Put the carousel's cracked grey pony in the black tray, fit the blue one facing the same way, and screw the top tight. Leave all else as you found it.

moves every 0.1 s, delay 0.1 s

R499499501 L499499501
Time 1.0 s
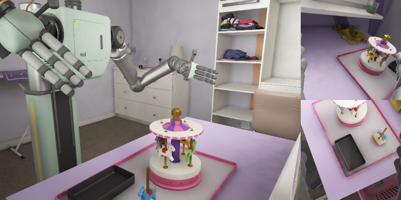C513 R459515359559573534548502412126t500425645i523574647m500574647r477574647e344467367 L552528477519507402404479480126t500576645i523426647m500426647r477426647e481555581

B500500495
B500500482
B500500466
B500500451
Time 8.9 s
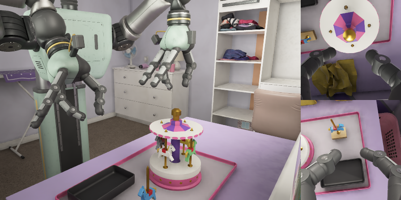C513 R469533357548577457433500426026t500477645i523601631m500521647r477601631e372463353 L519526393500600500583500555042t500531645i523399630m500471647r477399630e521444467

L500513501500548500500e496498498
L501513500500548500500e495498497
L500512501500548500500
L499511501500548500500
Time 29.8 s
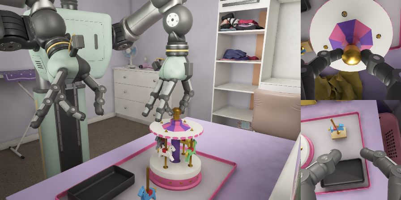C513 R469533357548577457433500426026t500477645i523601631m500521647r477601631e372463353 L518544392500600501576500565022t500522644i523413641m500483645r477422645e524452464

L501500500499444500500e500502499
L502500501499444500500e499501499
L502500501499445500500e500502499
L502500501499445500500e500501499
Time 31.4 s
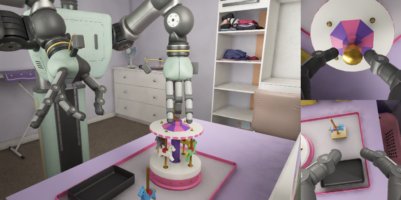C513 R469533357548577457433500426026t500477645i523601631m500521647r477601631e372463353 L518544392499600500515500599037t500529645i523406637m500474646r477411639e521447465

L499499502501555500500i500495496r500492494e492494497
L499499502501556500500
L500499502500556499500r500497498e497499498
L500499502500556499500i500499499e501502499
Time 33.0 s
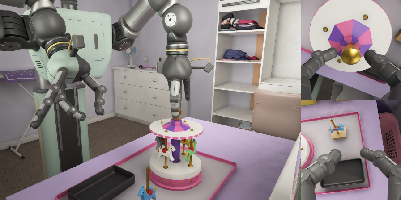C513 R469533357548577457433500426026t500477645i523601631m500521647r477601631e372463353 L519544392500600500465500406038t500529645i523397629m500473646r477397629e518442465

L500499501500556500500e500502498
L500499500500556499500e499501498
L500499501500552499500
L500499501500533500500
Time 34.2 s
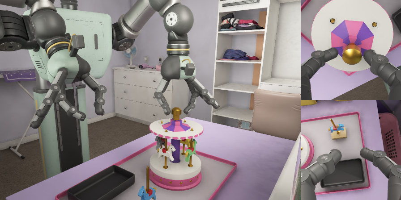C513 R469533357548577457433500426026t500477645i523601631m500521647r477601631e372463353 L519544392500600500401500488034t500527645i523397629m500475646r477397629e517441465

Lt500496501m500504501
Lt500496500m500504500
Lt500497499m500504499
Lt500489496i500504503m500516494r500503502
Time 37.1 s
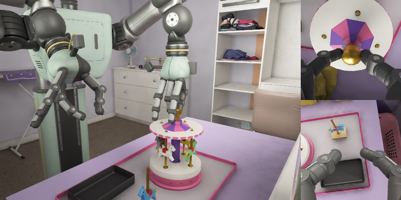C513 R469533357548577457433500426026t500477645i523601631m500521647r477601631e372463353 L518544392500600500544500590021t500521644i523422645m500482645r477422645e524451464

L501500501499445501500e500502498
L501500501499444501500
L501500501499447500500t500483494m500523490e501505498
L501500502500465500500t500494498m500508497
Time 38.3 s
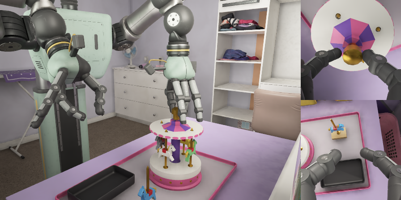C513 R469533357548577457433500426026t500477645i523601631m500521647r477601631e372463353 L519544392500600500475500597030t500526645i523421645m500478646r477421645e522449464

L499499502500556500500t500501500i500487491r500487491
L499499502501556500500i500489492r500489492
L500499502501555500500i500492494r500493494
L500499502500555500500i500494495r500494496e497497499
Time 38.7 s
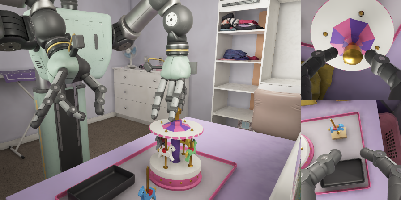C513 R469533357548577457433500426026t500477645i523601631m500521647r477601631e372463353 L518544392500600500555500584038t500529645i523404634m500474647r477403634e518444464

L499499502500556500500e500501500
L500499503500555499500e500502499
L500499502500555499500i500498498e500502498
L500499502501556500500i500498498e501503498
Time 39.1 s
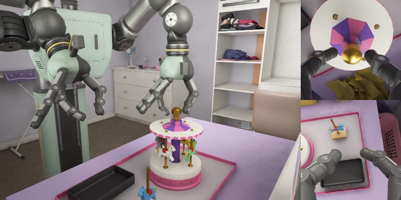C513 R469533357548577457433500426026t500477645i523601631m500521647r477601631e372464353 L518544392500600500599500517038t500529645i523401632m500473647r477398629e518442465

L500499502501555500500e500502498
L500499502500556499500e499500499
L500499502500556499500e499500499
L500499502501557500500i500497498e498500498
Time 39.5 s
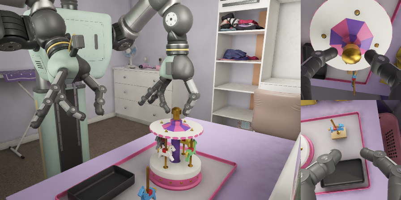C513 R469533356548577457433500426026t500477645i523601631m500521647r477601631e372463353 L518544392500600500579500438038t500529645i523402634m500473647r477398629e518442465

L501499502501556500500e498501498
L501499502500556500500i500496496e500502499
L501499502500555500500i500496497e501502499
L501499501500556499500e500502498
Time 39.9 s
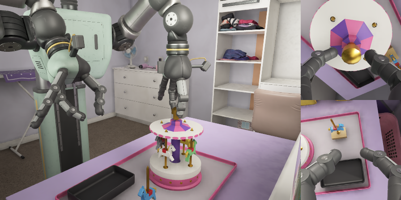C513 R469533357548577457433500426026t500477645i523601631m500521647r477601631e372464353 L519544393500600500507500400038t500529645i523400632m500473647r477398629e518442465

L501499501500556499500e499502497
L500499501501555499500e500503497
L500499501501556500500e500503497
L500500501501556500500e498500498
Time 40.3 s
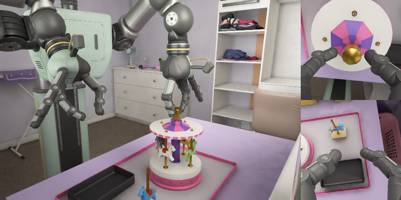C513 R469533357548577457433500426026t500477645i523601631m500521647r477601631e372463353 L519543392500600500431500428038t500529645i523398629m500473647r477398629e518442465

L500499501500552500500
L500498501500533500500
hold
hold
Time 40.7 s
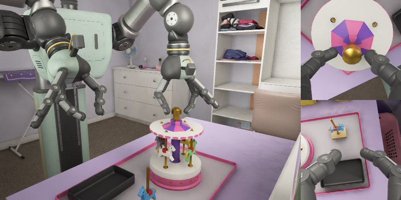C513 R469533357548577457433500426026t500477645i523601631m500521647r477601631e372463353 L519544392500600500401500489038t500529645i523398629m500473647r477398629e516440465

hold
L500500502499498500500t500497500m500504500
L500501502499497500500m500505499
Lt500488497i500504503m500519494r500504503
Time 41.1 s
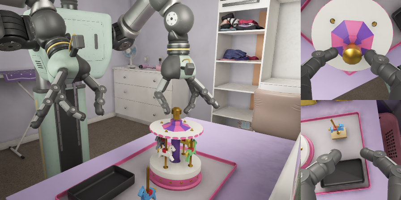C513 R469533357548577457433500426026t500477645i523601631m500521647r477601631e372463353 L519544392500600500401500489035t500528645i523398629m500475647r477398629e516440465

Lt500498500i500499500m500502500r500500499
Lt500497500i500499499m500501501r500499499
Lt500492498i500500501m500511497r500499500
Lt500480493i500505504m500529487r500502502
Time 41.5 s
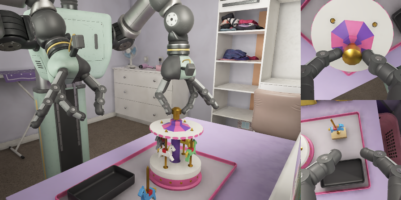C513 R469533357548577457433500426026t500477645i523601631m500521647r477601631e372463353 L519544392500600500401500488026t500524644i523398630m500480646r477398629e517441465

L500499502500497500500t500472487i500506505m500539476r500506505
L500499502500485500500i500508507m500537477r500506505
L500500502499471500500t500473488i500505504m500537479r500506505
L500500502499458500500t500475489i500504502m500535480r500506505
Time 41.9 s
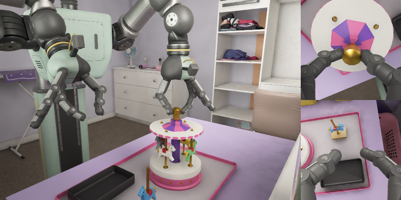C513 R469533356548577457433500426026t500477645i523601631m500521647r477601631e372463353 L519544392500600500404500473021t500522644i523407637m500483645r477403634e517441465

L500500502500449500500i500503502m500535481r500507505
L500500502500445500500t500476490i500503502r500507504
L499500502499444500500i500505503m500534482r500506504
L499500502499444501500t500477490i500504502r500506504
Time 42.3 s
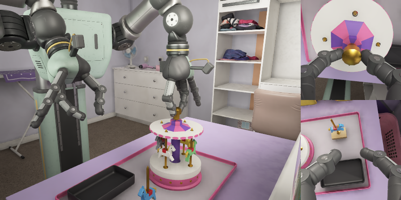C513 R469533357548577457433500426026t500477645i523601631m500521647r477601631e372463353 L519544392501600500448501415021t500522644i523411640m500483645r477411640e521446465

L499500502499444501500m500533483r500507504
L499500502499444500500t500477491i500503501r500504502e501507497
L499500501500444500500i500504502e498502497
L499500501499444500500t500478491i500505503m500532483r500502501e498501497
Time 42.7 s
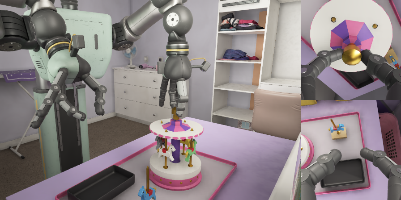C513 R469533357548577457433500426026t500477645i523601631m500521647r477601631e372463353 L519544393501600500529500404021t500522644i523416642m500483645r477417643e524451465

L499500501499444500500i500505502e499501498
L499500501499444500500m500531484r500503501e498500498
L500500500499444501500e498500498
L500500500499444500500e498500498
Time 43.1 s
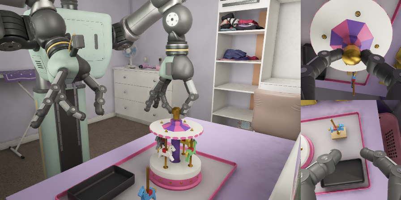C513 R469533357548577457433500426026t500477645i523601631m500521647r477601631e372463353 L518544392500600501590500457021t500522644i523421645m500483645r477420644e524451464

L500500500499444500500i500501501m500531485r500502501e500503498
L500500500499445500500e499502498
L501500500499444500500e499502498
L501500500499445500500e500502498
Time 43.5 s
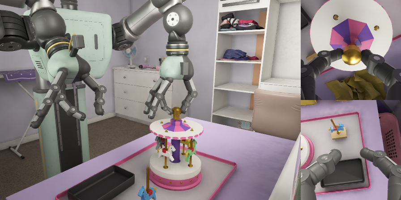C513 R469533357548577457433500426026t500477645i523601631m500521647r477601631e372463353 L518544392500600501593500537021t500522644i523422645m500483645r477422645e523451464

L501500501499444500500t500479492m500530485e500501499
L501500501499444500500e500502499
L502499501499444500500e499502497
L502499501499444500500e500503498
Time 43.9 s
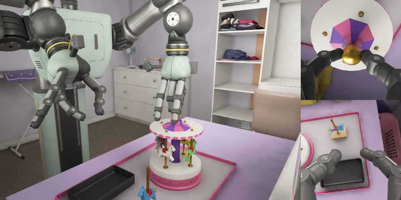C513 R469533357548577457433500426026t500477645i523601631m500521647r477601631e372463353 L518544392500600500534500594021t500522644i523422646m500483645r477422645e524451464

L501499502499444500500e500501499
L501500502499445501500m500529486
L501499502499448501500t500480492e503506498
L501497502500468500500
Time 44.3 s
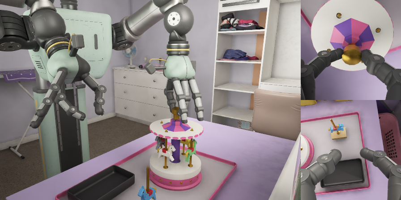C513 R469533357548577457433500426026t500477645i523601631m500521647r477601631e372463353 L519544392499600500454500589021t500522644i523422646m500483645r477422645e525452465

L500496502500488500500e495494498
L500496502
L500497502
hold
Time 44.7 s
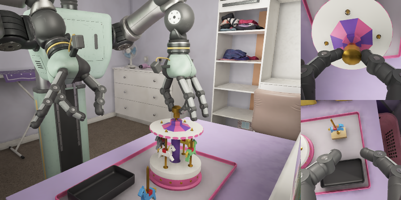C513 R469533356548577457433500426026t500477645i523601631m500521647r477601631e372463353 L519543392499600500437500578021t500522644i523422646m500483646r477422645e524451465

Lm500528487
hold
L500495501
L500491503500501499500
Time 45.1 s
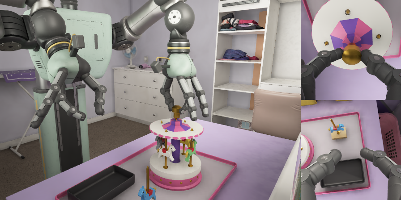C513 R469533357548577457433500426026t500477645i523601631m500521647r477601631e372463353 L519543392499600500438500578022t500522644i523422646m500483646r477422645e524451465

L499488511500506500500
L498488522500512500500t500481493m500527487
L499495536500520500500
L498503549500528500500
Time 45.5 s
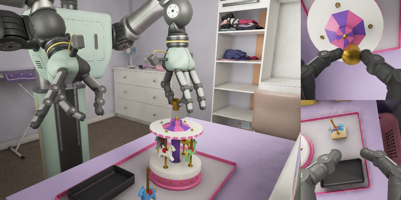C513 R469533356548577457433500426026t500477645i523601631m500521647r477601631e372463353 L519538398500600500448500586022t500522644i523422646m500483646r477422645e526447469

L498507555500532500500e520491542
L498507555500533500500
L497507554501533500500t500482493
L497508553501533499500
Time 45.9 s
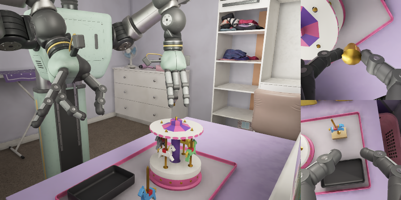C513 R469533357548577457433500426026t500477645i523601631m500521647r477601631e372463353 L518541421500600499493501600022t500522644i523423646m500483646r477422645e535443488

L499511547501532499500
L500515538501532500500e507503526
L501522525501533500500e505506512
L502528512501533500500e506510499
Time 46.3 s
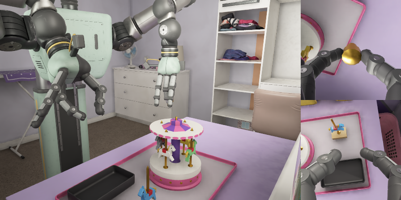C513 R469533357548577457433500426026t500477645i523601631m500521647r477601631e372463353 L517547439500600499541501591022t500522644i523423646m500483646r477422645e540444503

L503536498501532500500e505515483
L504540487501532499500e507525474
L505544480501532499500e507534468
L505545477500532500500e503531467
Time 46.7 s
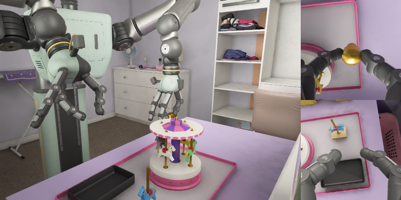C513 R469533357548577457433500426026t500477645i523601631m500521647r477601631e372463353 L519563437500600500579500561022t500522644i523423646m500483646r477422645e542451498

L505544477500531500500e499529467
L504540479499528499500e500533473
L502530488499518500500e502528485
L501518496499507500500
